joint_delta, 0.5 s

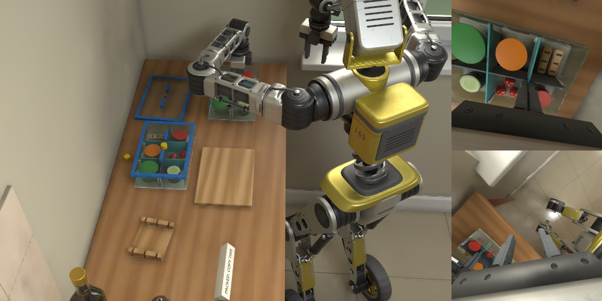R joints 99 25 -83 112 -78 97 145, 353 -47 171, 0 0 -100, -83 -55 0, 48. L joints 87 37 -91 89 88 -87 111, 490 168 55, 0 0 -100, 85 -53 0, 2. Torso joints 399. Base. Camera -888 872 1305, 63 -30 -72, -44 -90 -2

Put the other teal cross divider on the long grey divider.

L495495498494497500499510
